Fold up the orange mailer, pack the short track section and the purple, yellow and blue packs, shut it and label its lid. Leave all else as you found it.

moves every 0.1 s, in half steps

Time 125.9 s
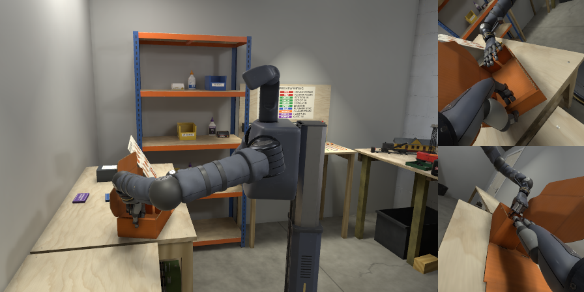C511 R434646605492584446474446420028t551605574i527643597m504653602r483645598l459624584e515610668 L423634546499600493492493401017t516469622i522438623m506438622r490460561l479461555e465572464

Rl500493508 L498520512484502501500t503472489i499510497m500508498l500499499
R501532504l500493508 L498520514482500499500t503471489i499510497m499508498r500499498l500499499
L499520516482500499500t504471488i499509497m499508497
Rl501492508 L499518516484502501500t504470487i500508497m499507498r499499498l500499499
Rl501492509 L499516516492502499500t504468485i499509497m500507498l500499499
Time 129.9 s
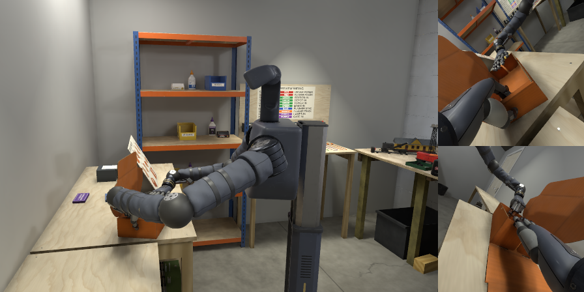C511 R434646605492584446474446420028t549606575i527643597m504653602r483645598l459622586e515610668 L423635544499598521491521403005t516463622i522444624m506443622r490456555l478458551e472583457

Lm500501500
Rl502494506
Lt500489497
hold
Rl501495506 Lt500489497i500501500
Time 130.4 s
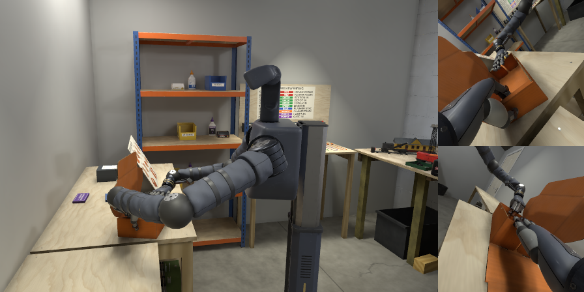C511 R434646605493584446474446420028t549605575i527643597m504653602r483645598l460622586e515610668 L423635544498598521491521403006t517464622i522444623m506443622r490456555l478458551e473583457

hold
Rt501498503l502495506
hold
Lt500490497i500500499m501500500
L499552504t500491497
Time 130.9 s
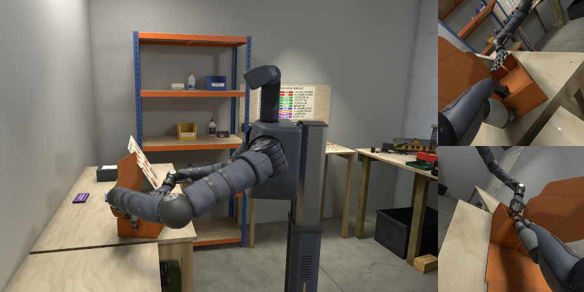C511 R434646605492584446474446420028t549606574i527643597m504653602r483645598l460623585e515610668 L423635544498598521491521403006t517465622i522443624m506443622r490457555l478458551e473583457

L499554504t500491498m500499500
Lt500492498
hold
Li500500501
hold
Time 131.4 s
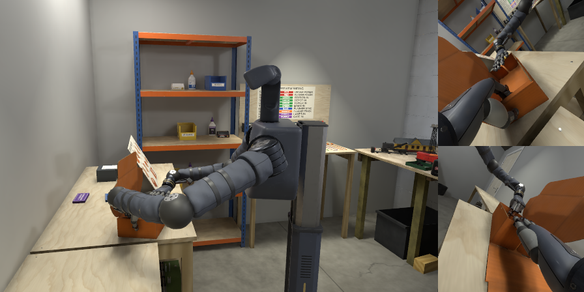C511 R434646606492584446474446420028t549606574i527643597m504653602r483645598l460623585e515610668 L423636544497598522491521403009t517466623i523442623m506442623r490457554l478458551e473583457

hold
Lt499492498
Rl501494506 Lt500487496i500503498m500502499
Lt501477491i499508496m500507497r500500502l501500501
Rt501498503 Lt502475489i499509496m500508496
Rl501494506 Lt502474489i499508497m499508497l501500500
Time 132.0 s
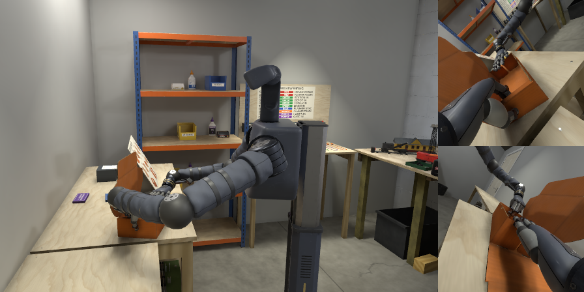C511 R434646605493584446474446420028t549606574i527643597m504653602r483645598l460622585e515610668 L423636544497598522491521403005t517465622i523445622m506445622r490457554l478458551e473583457

hold
hold
hold
L499538504e494504511
Rl501494507 L499524504t503466483i498511495m500510494
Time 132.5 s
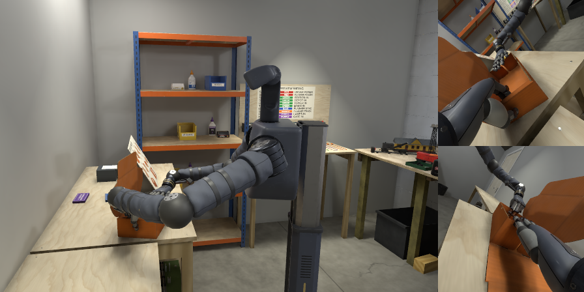C511 R434646605493584446474446420027t549606574i527643597m504653602r483645598l460622585e515610668 L423635544497598521491521403004t517464622i523445623m505445622r490456555l478458551e472582457

L499510504t504465481i498512494m500511493
Rl500494507 L499500504496500490500t504462480i497515494m500514493
Rl500493507 L497498509491500493500
L498498511483498497500i497516493
Rl499493507 L500502512481500497500m496515492
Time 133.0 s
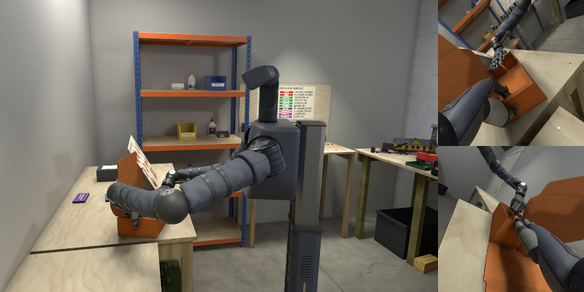C511 R434646606492584446474446420028t551606574i527643597m504653602r483645598l461623585e516610668 L423635544500599514491514401003t516463623i521445623m509445622r490457556l478458551e470579458

L500504512479500497500t505462479
L498508512472500501500
Rt499497504 L498512512466500502500
Rl499494506 L498514512464500502500t506460477m497512493e471466543
Rt499497505 L498514511466500502500e473464543
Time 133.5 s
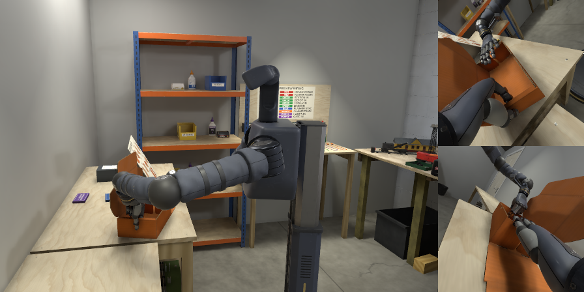C511 R434646605492584446474446420028t550605573i527643597m504653602r483645598l461623585e516610668 L423636545499599487491487401003t515466624i519448622m508447621r490457556l478458551e464571466

Rl499494506 L497512507480500501500i501511495m497511494e484482527
Rt502497505 L496508503
Rt500498505 L496506501506500499500
L496504501512500498500t507458476i500511495m501510496
Rl498494506 L496502501514500498500
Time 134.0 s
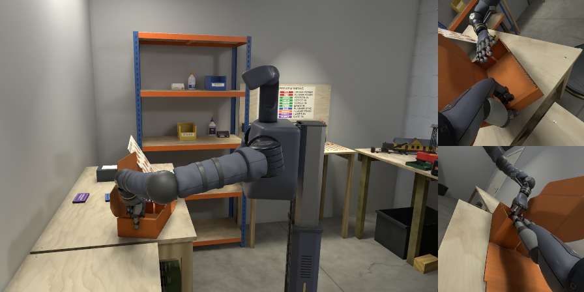C511 R434646605493584446474446420028t552605574i527643597m504653602r483645598l461623585e516610668 L423636545498599484491484402003t516465624i521448623m504447622r490457556l478458551e463570467

Rt499497504 L498502500514500498500
Rt497498504 L498502500516500497500m500511494
Rt499497505 L500500500518500497500
Rt501496505 L498500500518500497500t505460477m499513493
L498500498518500497500
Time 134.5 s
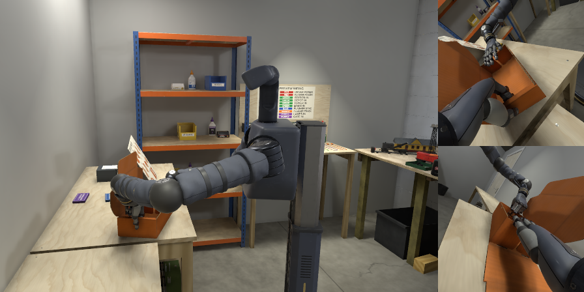C511 R434646605492584446474446420028t551606574i527643597m504653602r483645598l460622585e516610668 L423635544500600499491499400003t517464623i523446623m508446623r490457556l478458551e467574462

L500500498520500497500
Rt500497505l499494506 L500502498522500496500t504461477m496515491
L500502498522500496500
Rt499497505 L498500498520500497500
L496500499514500498500m500514491
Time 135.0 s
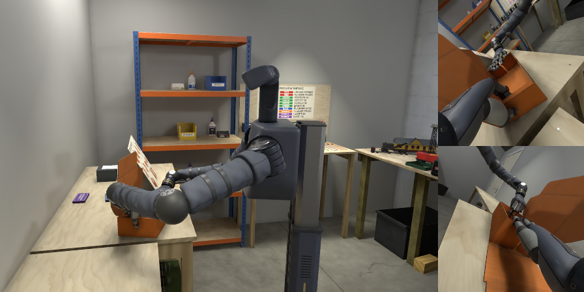C511 R434646605493584446474446420028t551605574i527643597m504653602r483645598l460622585e516610668 L423634544501598518491518402003t516463623i523445624m504445623r490456557l478458551e471580457

Rt499497505 L496502501
Rl499494507
Rt501497505
Rt500497505l499494506 L496504503t504465481m502512493
Rt499498505 L496514503t503471486i499510496m502509495
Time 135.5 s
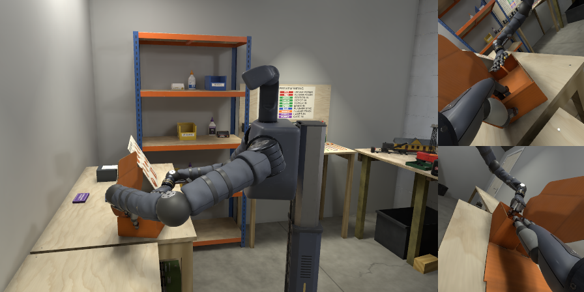C511 R434646606492584446474446420028t550605574i527643597m504653602r483645598l460623585e516610668 L423634544501598520491520402003t516463623i523445624m504445624r490456557l478458551e472581457

L497524505t502475489i499508497m501508496
Rt499497505l499494506 L497528505t501478491i499506498m500507496e501506504
L497536505t501480492i499505498m500506497
L497542505t501482493m500505497
Rt502497504l501495506 L499548504t500483494m500504498
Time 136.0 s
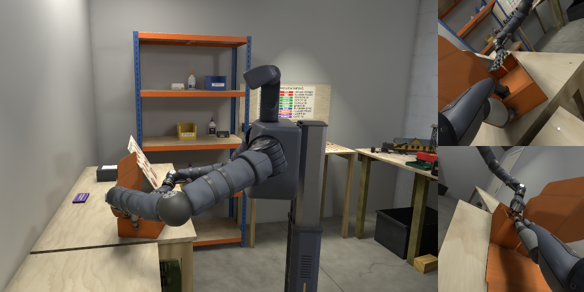C511 R434646605493584446474446420028t548606575i527643597m504653602r483645598l459622586e515610668 L423635544499598521491521403004t517464623i523445624m506445623r490456556l478458551e472581457

Lt500483494i499504498
Rt501497504 L498548502t500484494m500503498r500501500
Rt501497504 Lt500484495
Rl501495506
Rt501498504 Li500503499
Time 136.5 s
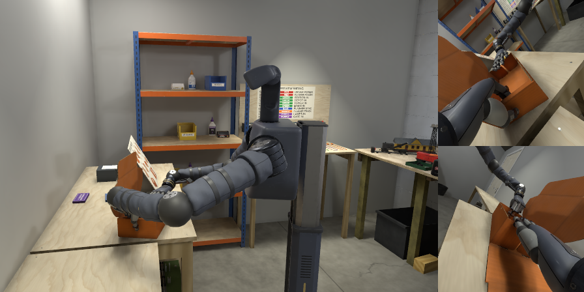C511 R434646605493584446474446420028t549605575i527643597m504653602r483645598l460624584e515610668 L423635544498598521491521403005t517465623i523445623m506445623r490456556l478458551e472582457

Rl501495505 Lt499485495m500503499
Rl501494506
hold
Rl501494507
Rt501497504
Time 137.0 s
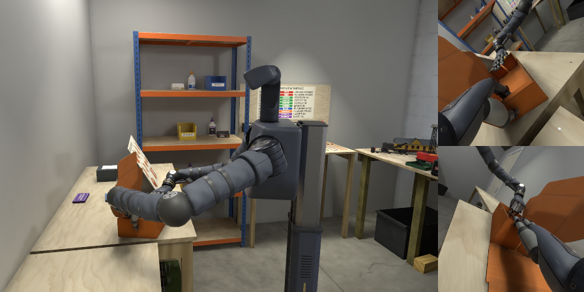C511 R434646605493584446474446420027t550606574i527643597m504653602r483645598l460623585e515610668 L423635544498598521491521403005t517465623i523445623m506445623r490456556l478458551e472582457

L498550502t499487496i499502499m500502499
Rt502496504l501494506 L499552504
Rt504496504l501495506 Lt499488496m500501499
Rl501495506 L498554502i500502500
Rl501494507 Lt499488497i500501500
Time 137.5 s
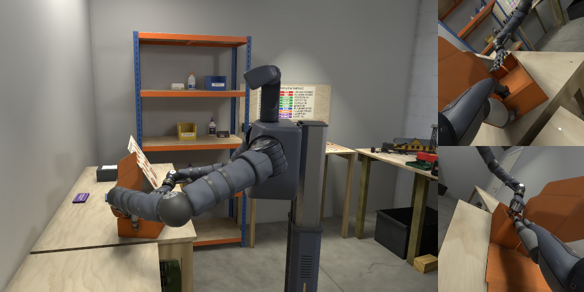C511 R434646606493584446474446420028t550605574i527643597m504653602r483645598l460624584e515610668 L423636544498598521490521403006t518466623i523445624m507445623r490456555l478458550e472582457

Rt504496504l501494507
Rl501493508
hold
Rt503497504 Lt499487496
Rl500492508 Lt500478492i499506498m499505498r500501501l500500501
Lt501471487i499509496m499509496
Rt501497503l500493507 Li499509496
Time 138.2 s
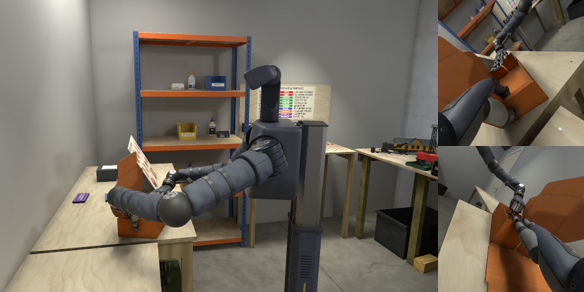C511 R434645605492584446474446420028t551605575i527643597m504653602r483645598l460622586e515610668 L423636544498598521490521403004t518465624i523446623m506446623r490456555l478458551e472582457

Rt503497503l500493506 L498552502
Rt503497503
Rt502498503l500494506
hold
hold
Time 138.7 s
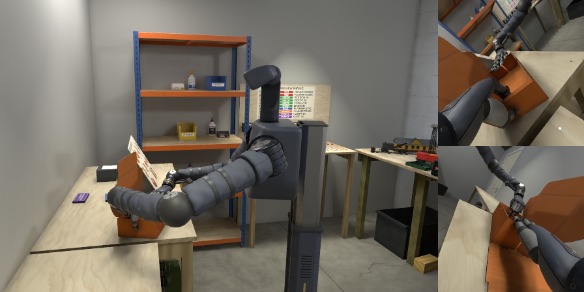C511 R434646605493584446474446420027t550606574i527643597m504653602r483645598l460622585e515610668 L423636544497598521490521403004t518465623i523446623m506446623r490456555l478458551e472582457

Rt503497503
Rt504496504 L498550502t502468485i498510496m499509495
L498540502t503461479i497514493m499513492
Rt505495504 L498524502t503461478
L498512502
Rt504496504 L498500502t504461478
L499496504493498493500
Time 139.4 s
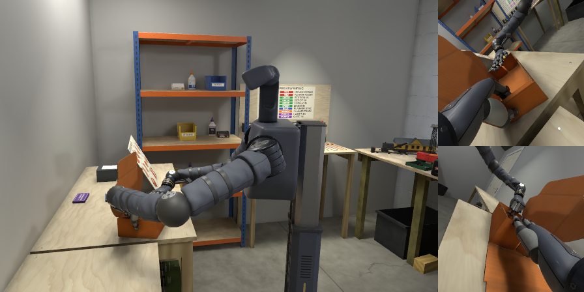C511 R434646606493584446474446420029t552605574i527643597m504653602r483645598l462623585e516610668 L423635544500598520490520402003t517464623i524446623m506446623r490457556l478458551e472581457

Rt505496505 L499498506483498497500
Rt502497504l498493507 L499500506479500497500
Rt500497504 L499504506479500497500
Rt498498504l497494507 L499508508473500498500e476468526
L499510508467500499500
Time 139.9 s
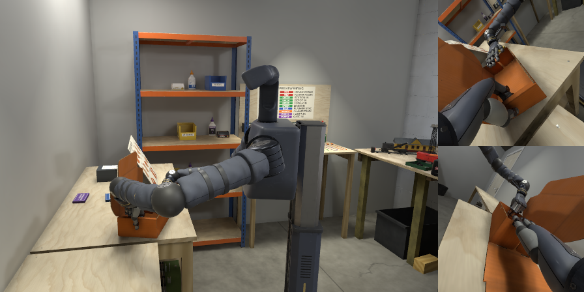C511 R434646606493584446474446420028t551605574i527643597m504653602r483645598l461623585e516610668 L423635544499600501491501400003t517464623i524446623m506446622r490457556l478458551e467575461

Rl497493506 L500512510464500500500
Rt499498504l497491509 L499512508464500502500
R502532502 L499508506478500502500
Rl498494506 L498506502494500499500
L498502498504500497500i497512495m499511495
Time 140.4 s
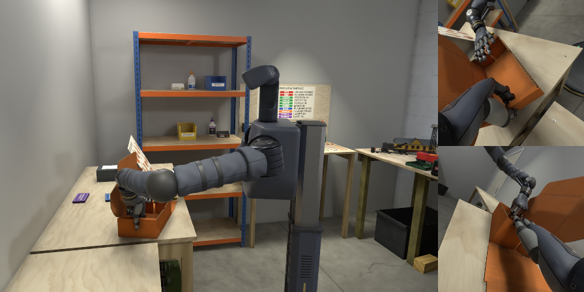C511 R434646605492584446474446420028t550606574i527643597m504653602r483645598l460623585e516610668 L423636545498598479492479403003t517465624i523447622m506447621r490457556l478458551e463569468

L498502498510500498500
L498502498514500498500
L496500499514500498500
L496500499516500497500
L496500499516500497500i497514493m501512494
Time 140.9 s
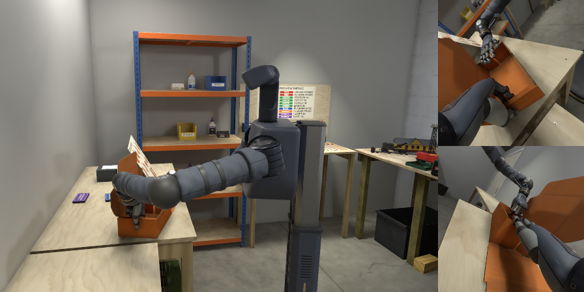C511 R434646605492584446474446420028t550606574i527643597m504653602r483645598l460623585e516610668 L423635544500600492491492401003t516464623i523446623m504446622r490457556l478458551e465573464

L496500499518500499500
Rl499493506 L496498499518500499500
L494498499520498497500
Rl499494506 L493500497520498497500e515514481
L493500497522498498500
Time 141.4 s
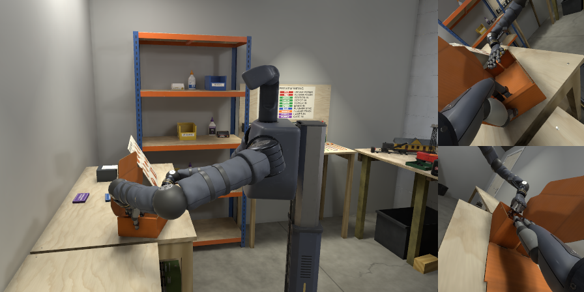C511 R434646605493584446474446420028t550606574i527643597m504653602r483645598l460622586e516610668 L424635544501600510491510401003t515464623i521446623m501446623r490457556l478458551e469577459

L493498497522498496500i499515493m504513493r500500499
L493498497514498498500
Rt500497505l499493507 L494500499506498497500
Lt505461478m503514491
hold
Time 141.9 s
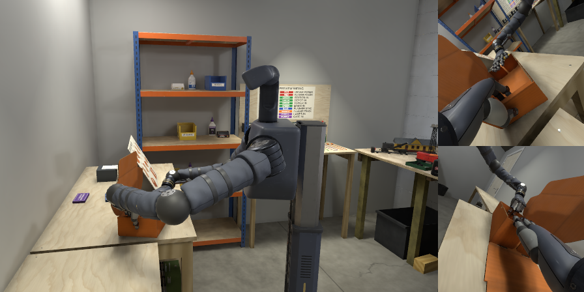C511 R434646606493584446474446420028t550606574i527643597m504653602r483645598l460622585e516610668 L423634544501598519491519402003t516464623i524446624m503446623r490456556l478458551e472580457

Rl499493507
Li496516492m497513492
L498508500t502466483i496513494m496510495l500500499
Rt499497505 L498520500t501472487i497510495m497507496
Rl499493507 L498526502t501476489i497508496m498506496
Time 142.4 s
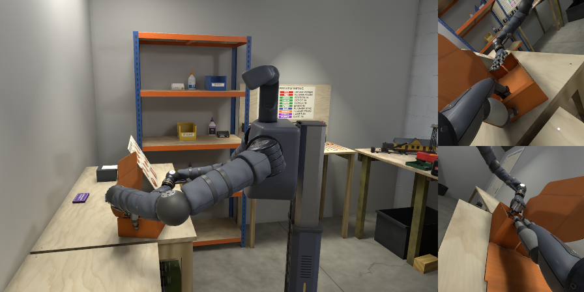C511 R434646605493584446474446420028t550606574i527643597m504653602r483645598l460622585e516610668 L423635544501598520491520402004t517464623i523445624m506445624r490456556l478458551e472581457

L499530504t501478491i499507497m499505497
Rt500497505 L499538504t500480492i499506497
L498544502t500481493i499505498m500504498
L498548502t500482493i499504498
Rl501494507 Lt500482494i499503499m500503498
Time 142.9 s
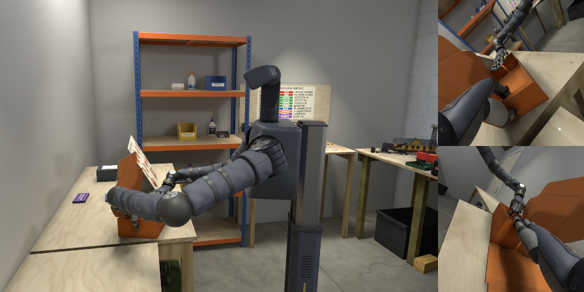C511 R434646605492584446474446420028t548606574i527643597m504653602r483645598l459622586e515610668 L423636544499598521491521403005t518465624i523446623m506445623r490456555l478458550e472582457

Lt499483494
Rl501494506
Rl501494507
Rl501494506 Lt499483495m500502499
Lt499484495
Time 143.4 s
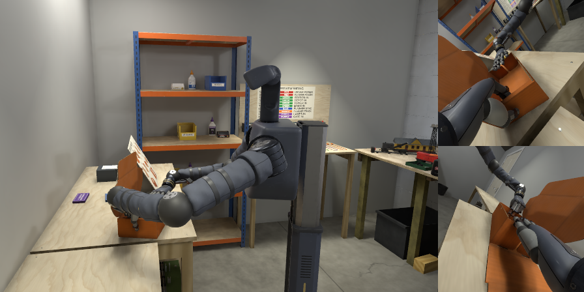C511 R434646605492584446474446420028t548606575i527643597m504653602r483645598l460623585e515610668 L423636544498598521491520403005t518466624i523445624m506445623r490456555l478458550e472582457

Rt501498503l501492508
Rl501494506
Li500502499
Rt501498503 L500550502t499485495m499501499
Rl501495506 L500552502t499486496i500501500m499501500
Lt499487496
Lm500501500
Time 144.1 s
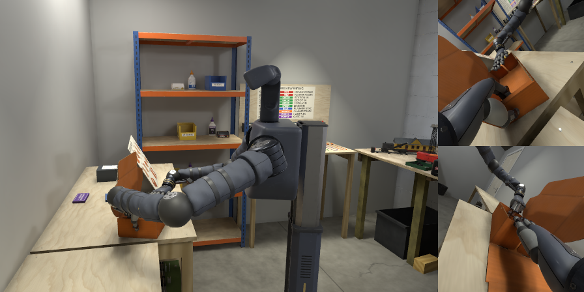C511 R434646606492584446474446420027t549606574i527643597m504653602r483645598l460624584e515610668 L423636544498598521491521403006t518466624i523445624m506445623r490456555l478458550e472582457

Rt502497504l501495506
Lt498487496
Rl501495506
Lt498488496
Rl500493507 Lt498486496l501500501
Lt500477491i499506497m500506497r500501501
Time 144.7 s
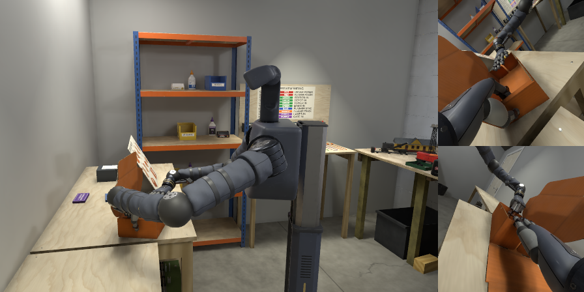C511 R434646606492584446474446420027t549606574i527643597m504653602r483645598l460624584e515610668 L423636544498598521491521403006t518466624i523445624m506445623r490456555l478458550e472582457

Lt501471488i498509496m500509496
Rl500493507 Lt501471487i498509496m499508495
hold
Rl500494506
L500552502
hold
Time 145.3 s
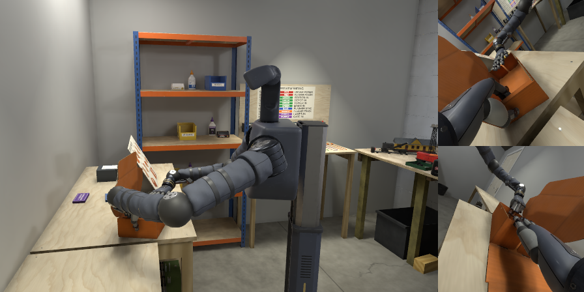C511 R434646605493584446474446420027t549606574i527643597m504653602r483645598l460622586e515610668 L423636544498598521491520403004t518465623i522446623m505446623r490456555l478458551e472582457

Rl500494506
Lt501469486i499510496m500509496
L500540502t503462479i498514493m500513492
Rl500495506 L500526502t503461478
L498512502t503461478e498496502
Rl500494506 L498500502
Rl500494507 L499496504i496515493
